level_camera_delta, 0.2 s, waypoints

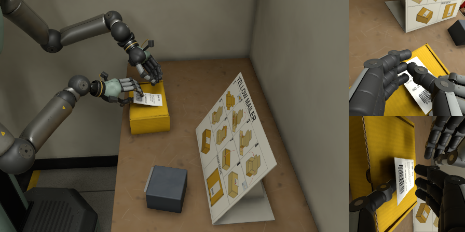R -166 824 1071, 77 50 40, 51 -86 8, 26, tips 0 -23 144, 23 21 146, 0 21 146, -23 21 146. L -92 790 1125, 57 61 -55, -52 -25 -82, 0, tips 0 9 145, 23 -2 146, 0 -6 148, -23 -2 146. Base. Camera 942, -1 66 75, 100 2 0

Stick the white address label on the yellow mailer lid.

R500501500500500500499t500500500i500501500m500499500r500500500 L504503486500502504500t500497499i500501499m500503498r500500499 B500500500
